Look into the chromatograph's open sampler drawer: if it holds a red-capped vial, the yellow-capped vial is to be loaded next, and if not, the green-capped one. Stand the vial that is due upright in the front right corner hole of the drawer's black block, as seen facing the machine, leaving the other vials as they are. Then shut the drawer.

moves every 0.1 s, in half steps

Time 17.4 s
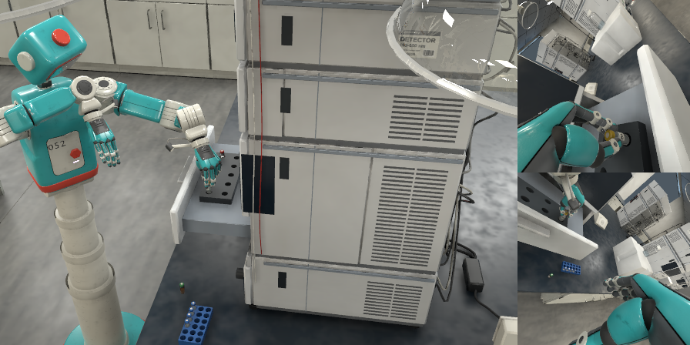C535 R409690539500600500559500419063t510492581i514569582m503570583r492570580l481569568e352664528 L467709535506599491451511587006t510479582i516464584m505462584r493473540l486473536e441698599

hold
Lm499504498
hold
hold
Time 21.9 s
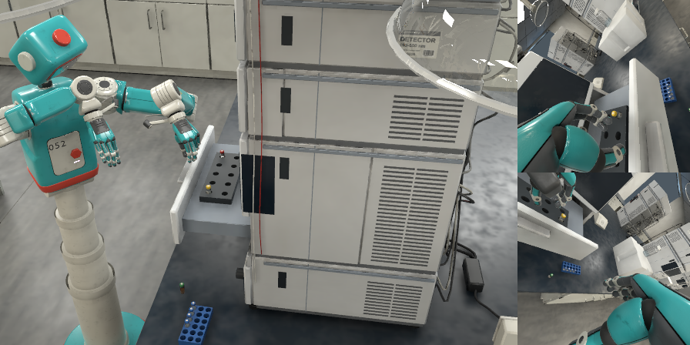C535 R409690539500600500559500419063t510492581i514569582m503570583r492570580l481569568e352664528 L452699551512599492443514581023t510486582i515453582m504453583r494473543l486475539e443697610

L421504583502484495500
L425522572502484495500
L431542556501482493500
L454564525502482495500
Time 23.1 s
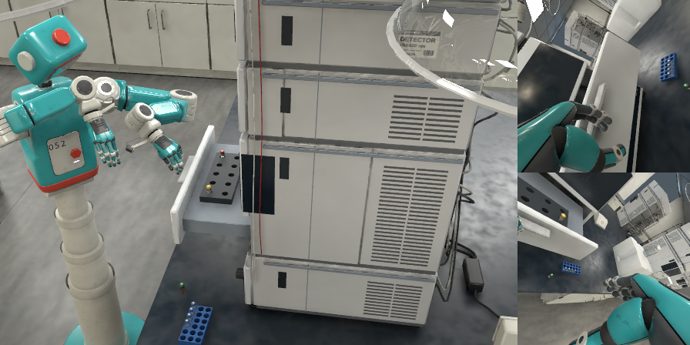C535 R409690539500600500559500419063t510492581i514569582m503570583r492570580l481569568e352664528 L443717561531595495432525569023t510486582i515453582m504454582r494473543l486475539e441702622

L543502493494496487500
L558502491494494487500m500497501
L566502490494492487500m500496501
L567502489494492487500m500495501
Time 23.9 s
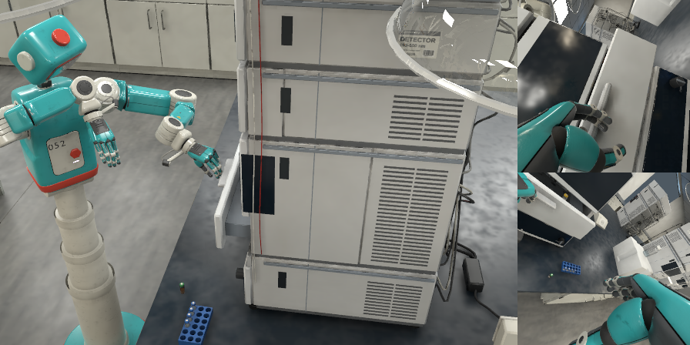C535 R409690539500600500559500419063t510492581i514569582m503570583r492570580l481569568e352664528 L469718557548588492432543559023t510486582i515453582m504454582r494473543l486475539e441703624

L564500490496494486500m499494501
L560502492496494486500
L551502492494494487500m499494501
L535500495496494491500
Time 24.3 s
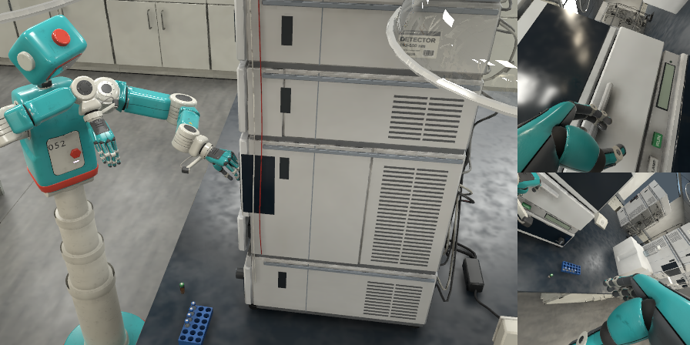C535 R409690539500600500559500419063t510492581i514569582m503570583r492570580l481569568e352664528 L483719554557582491434552554024t510486582i515453582m504451583r494473543l486475539e441705621

L519498498497496495500
L510498498m500497500
L506498499m500499500
L506500499m500497501
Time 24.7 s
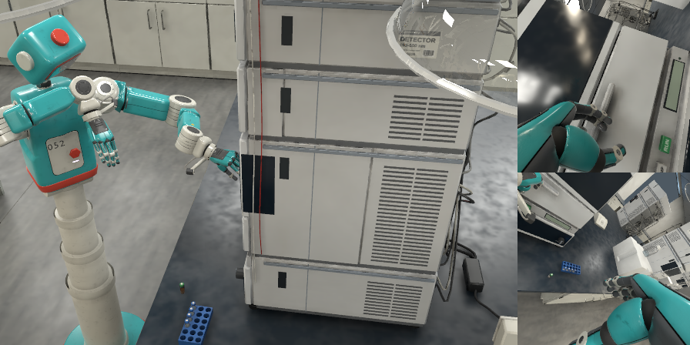C535 R408690539500600500559500419063t510492581i514569582m503570583r492570580l481569568e352664528 L485718554558581491435554554023t510486582i515453582m504454582r494473543l486475539e441706619

hold
hold
hold
L489502505m500493502
L473502508m500492502
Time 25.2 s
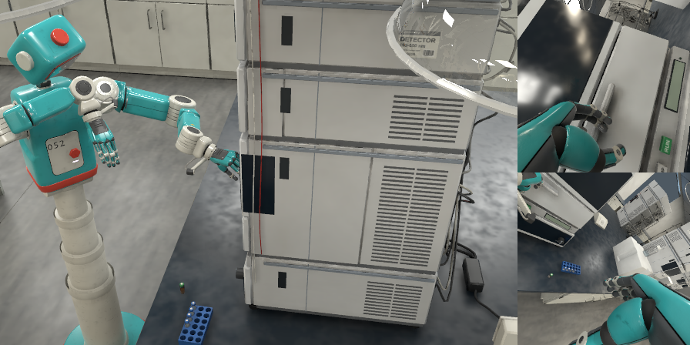C535 R408690539500600500559500419063t510492581i514569582m503570583r492570580l481569568e352664528 L485718554559580491435554553022t510486582i515453582m504455582r494473543l486475539e440706619

L451500509
L433496511m500502499
L426496512m500504499e500496513
L433498511
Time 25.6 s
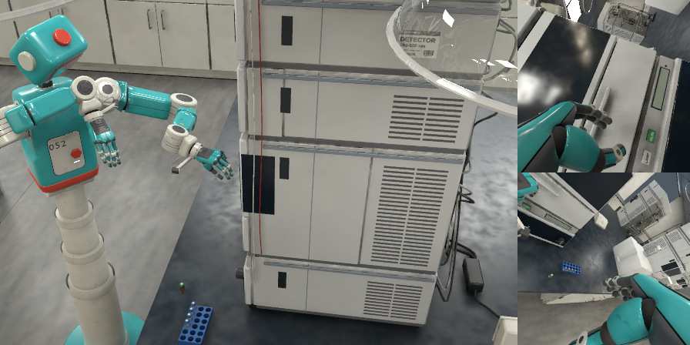C535 R409690539500600500559500419063t510492581i514569582m503570583r492570580l481569568e352664528 L474718556558581491434553553025t510486582i515453582m504450583r494473543l486475539e440705623

L449498508
L468498506
L482498504
hold
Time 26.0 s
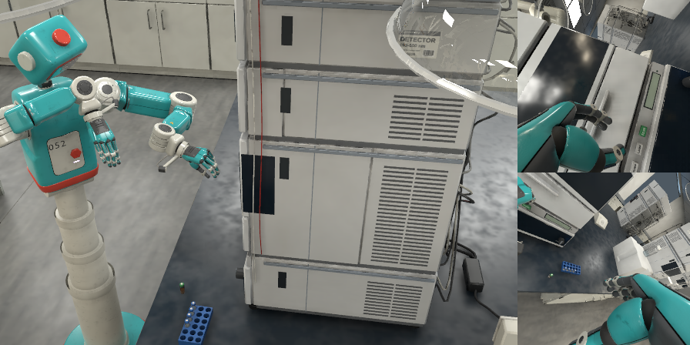C535 R409690539500600500559500419063t510492581i514569582m503570583r492570580l481569568e352664528 L467718557558581491434553553024t510486582i515453582m504452583r494473543l486475539e440705623

hold
hold
hold
hold
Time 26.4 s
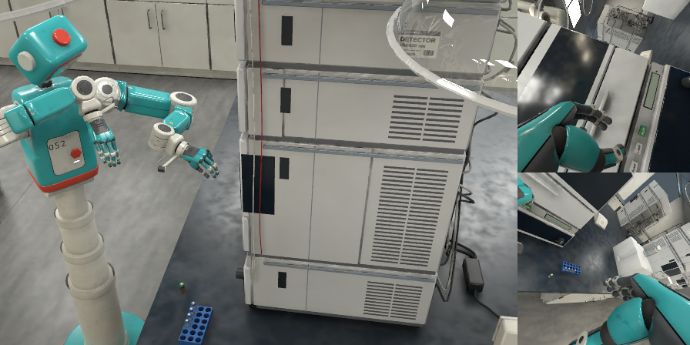C535 R409690539500600500559500419063t510492581i514569582m503570583r492570580l481569568e352664528 L466718557558581491434553553024t510486582i515453582m504452583r494473543l486475539e440705623

hold
hold
hold
hold
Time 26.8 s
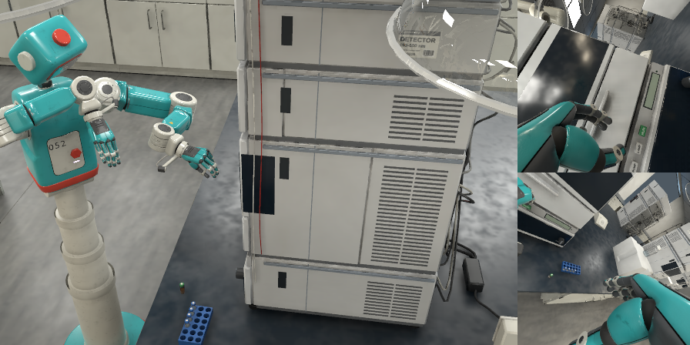C535 R409690539500600500559500419063t510492581i514569582m503570583r492570580l481569568e352664528 L467718557558581491434553553024t510486582i515453582m504452583r494473543l486475539e440705623

done
